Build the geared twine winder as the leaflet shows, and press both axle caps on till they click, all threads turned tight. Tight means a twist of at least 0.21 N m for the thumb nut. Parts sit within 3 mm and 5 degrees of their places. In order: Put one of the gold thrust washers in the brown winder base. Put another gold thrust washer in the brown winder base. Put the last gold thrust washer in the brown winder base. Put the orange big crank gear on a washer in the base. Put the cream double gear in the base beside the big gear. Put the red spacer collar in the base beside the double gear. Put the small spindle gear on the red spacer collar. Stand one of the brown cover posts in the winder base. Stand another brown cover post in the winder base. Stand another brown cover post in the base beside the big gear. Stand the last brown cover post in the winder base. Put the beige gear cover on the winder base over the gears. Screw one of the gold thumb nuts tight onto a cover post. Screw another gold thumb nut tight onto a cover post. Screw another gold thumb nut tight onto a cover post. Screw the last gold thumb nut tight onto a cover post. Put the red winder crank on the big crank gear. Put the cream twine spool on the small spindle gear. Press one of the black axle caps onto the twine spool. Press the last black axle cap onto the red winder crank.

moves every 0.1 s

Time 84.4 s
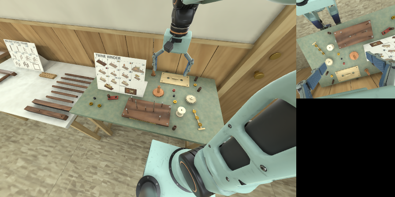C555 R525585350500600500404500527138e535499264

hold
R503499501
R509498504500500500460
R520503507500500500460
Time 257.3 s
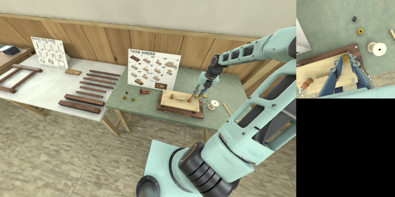C555 R590647361500600501596500474025e581522292

R500500500500524500500
R500500500501549500500
R500500500501558500500
R500500500500558500500
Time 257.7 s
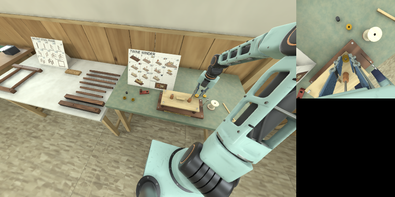C555 R590647361501600502566501425025e576520294

R500500500500559500500
R500500501500558500500
R500500501500559500500
R500500501500559499500
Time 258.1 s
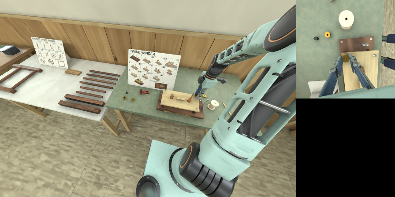C555 R590647361501600501483501401025e569519298

R500500501500559499500
R500500501500559500500
R500500502500558500500
R500500502500559499500
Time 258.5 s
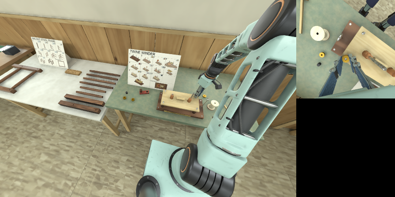C555 R590647361501600499413500451025e562519302

R500500502500559499500
R500500502500559499500
R501500502500559499500
R501500502500559499500
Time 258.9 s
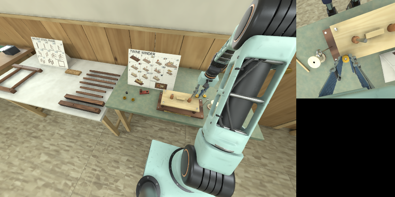C555 R590647361499600498408500538025e556520305

R501500502501558499500
R501500502500558499500
R501500502500559499500e481505510
R502500501500558499500
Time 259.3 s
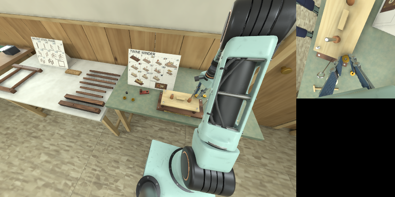C555 R589647361498600499471500596025e549521309

R502500501500559499500
R502500501499558499500
R502500501499559499500
R501500501499560499500
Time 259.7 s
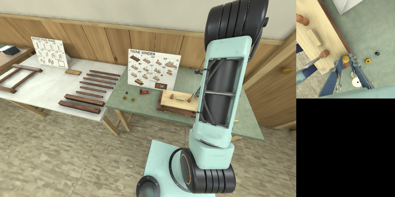C555 R590647361497600500556501583025e542523312

R501500500499558499500
R501500500499559499500
R501500500500559499500
R501500500500559499500
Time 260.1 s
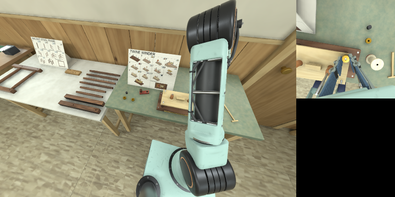C555 R590647361499600502600501510027e534527315

R501501499500560500500
R501501499500556500500e480515510
R500501500500536500500
hold
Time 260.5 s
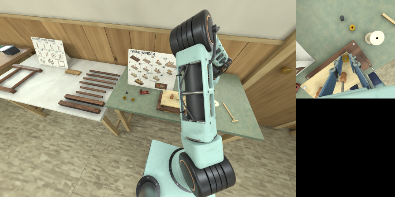C555 R590647361500600502580501440026e527532319

hold
hold
R500501500500516500500
R500501500500529500500
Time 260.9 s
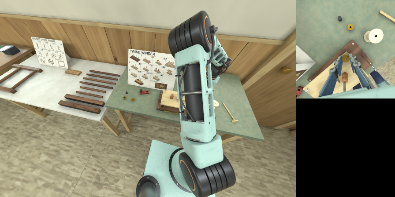C555 R590647361500600502573501432027e526533319

R499501500500522500500
hold
hold
R499501500500500500510
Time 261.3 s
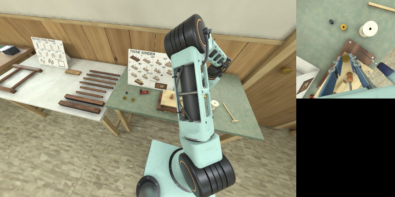C555 R590647361501600502559501419027e524534320

hold
R500500500
hold
R501498500
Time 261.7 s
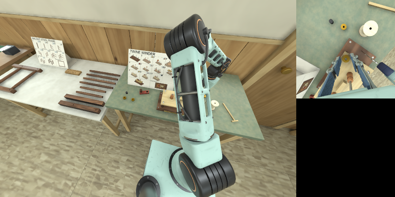C555 R590647361501600502559501419037e524534320

R500493500
R500487500
R501483500
R502482501499497500512
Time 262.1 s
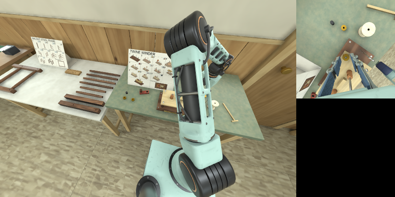C555 R590642361501600502559501419037e524532318

R505487503499487501500
R509494505500475500500
R513500506500463500500
R515501508500455500500
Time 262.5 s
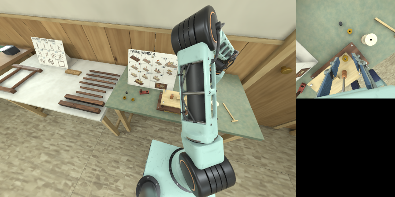C555 R594639363500600502583501445049e529529317

R518502508500451500500
R518504508500450500500
R517505508500450500500
R517506508500450500500e524505503
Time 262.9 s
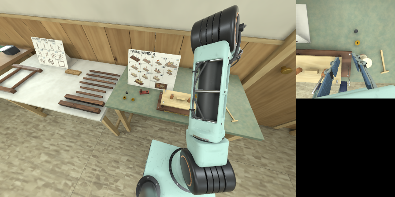C555 R601640367499600501598501517049e541529318

R516507508500451500500e523506503
R515508508500450500500e524506502
R516509507500450500500e524506501
R516510507501450500500e523507501
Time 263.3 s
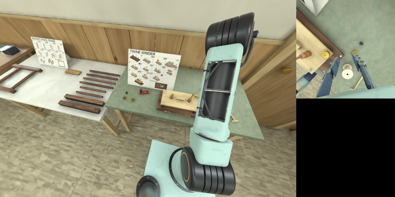C555 R608644370499600499559501581049e552532319

R515511507501450500500
R513512506500451500500
R512513506500450500500
R512514505500451500500
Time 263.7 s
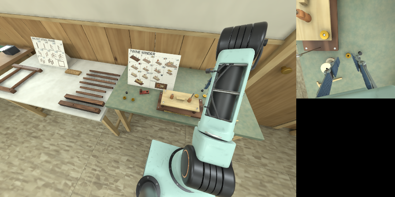C555 R614649373499600499487501599049e562536319

R510515504500453500500
R508515504501456500500
R505514503501462500500
R503511501500471500500
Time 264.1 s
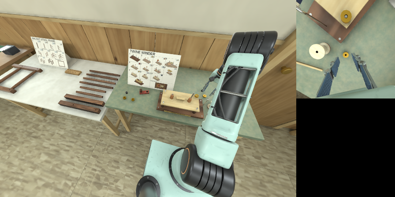C555 R618655375500600499429501570049e569540319

R501510501500484500500
R501509501500494500500
R500506501
hold
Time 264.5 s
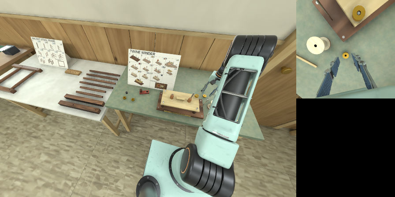C555 R619659375500600498419501558049e571542319

hold
hold
R500504499501500500500
R500509499502500500500
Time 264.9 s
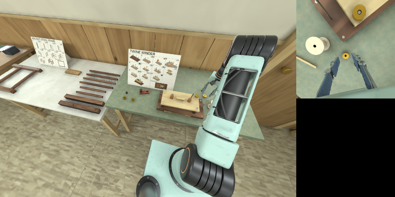C555 R619660375500600500419500558049e571542319

R500514499
R500516500501501500500
R499513500
R500509500
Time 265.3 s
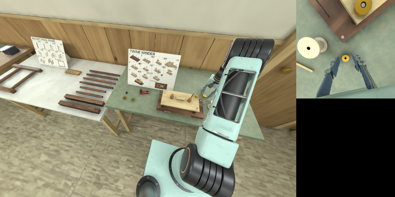C555 R618666375500600501419500559049e572544320

R500504500
R500502500
R500500500500500500460
R500500500500500500460
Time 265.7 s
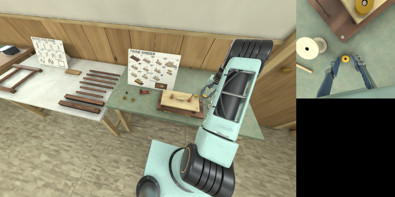C555 R618667375500600501419500559042e573545320

R500500500500500500460
R500500500500500500463
R500500500
hold
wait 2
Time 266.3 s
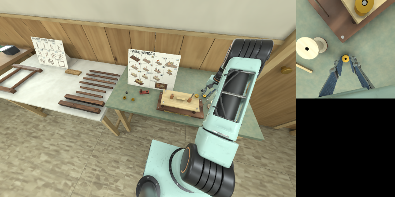C555 R618667375500600501419500559025e573545320

R500493500
R500486499500497500500
R498477498500485500500
R496472496500472501500
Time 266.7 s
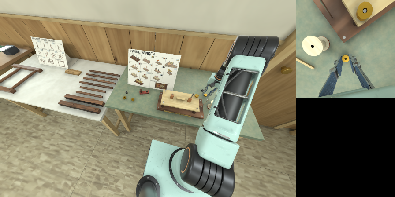C555 R618661374500600501414500551025e572541318

R494467493500461501500
R490466488499454500500
R487466485499452500500
R486468483499452501500
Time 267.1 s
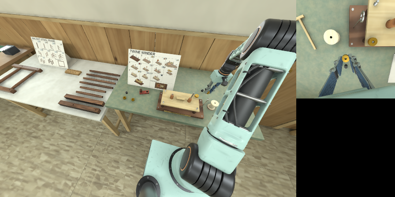C555 R614647370500600501401500488025e573529308

R484471481500451501500
R482473479500451501500e493474473
R480474477499451500500e491476473
R480477476499452500500
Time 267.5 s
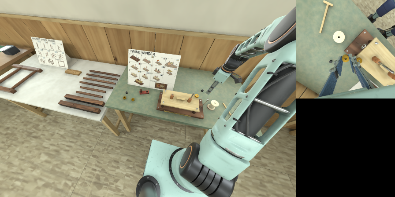C555 R606635361500600501435500424025e570518296

R479480475499451501500
R478482474499451501500
R476486473499452501500
R475490472499452501500
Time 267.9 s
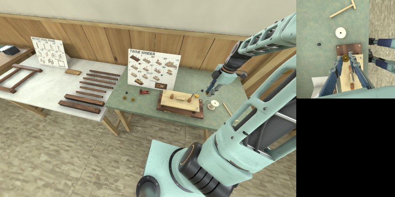C555 R596627349500600500504500400025e566509282

R476497472499452501500
R477504473500453500500
R480513478500456500500
R485520483499460501500
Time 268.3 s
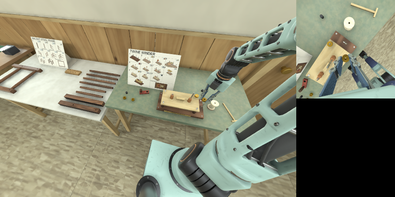C555 R586628338501600500569499427025e561504273

R491523490499468501500
R495523495500478501500
R497518497500488500500
R499512499
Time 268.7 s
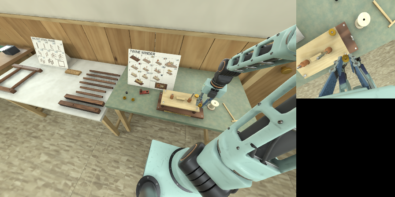C555 R583638334500600499590499456025e565506275

R500507500e507502502
Re507502499
R501501500
R500501500
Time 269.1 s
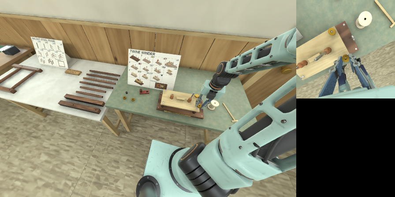C555 R584640334500600499590499456025e567507276

R500501500
hold
hold
R500502500501500500500
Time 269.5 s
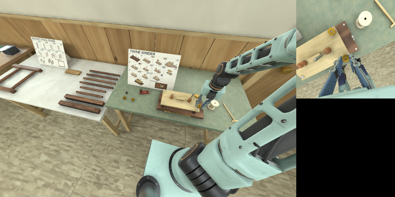C555 R584640334500600499590499456025e567507276

R500504500
R500506499502500500500e507502498
R500507499e509502498
R500507499
